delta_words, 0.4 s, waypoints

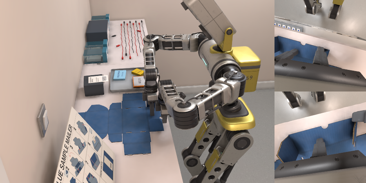R 39 928 1309, 2 99 -17, 6 -17 -98, 0. L 95 903 1212, -1 99 15, 5 15 -99, 0. Base. Camera 1823, -2 52 85, 100 4 0

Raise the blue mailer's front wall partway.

R left 61 up 26 near 20 tipright 9 L right 9 near 36 tipnear 8 tipright 1 B500500500
